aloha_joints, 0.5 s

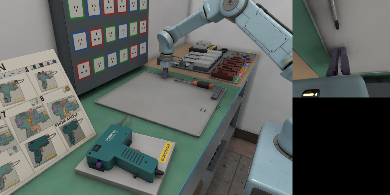R joints 32 56 23 72 -41 66 -32, 657 -215 18, 0 0 -100, -15 99 0, 7. Torso joints 411. Base. Camera 200 674 414, 48 -75 -46, -84 -55 1
[0.558, 0.975, 0.406, 1.262, -0.713, 1.152, -0.552, 0.10, 0.411, 0.000, 0.000, 0.000]

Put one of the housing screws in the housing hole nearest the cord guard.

[0.540, 0.903, 0.411, 1.311, -0.716, 1.199, -0.573, 0.07, 0.411, 0.000, 0.000, 0.000]
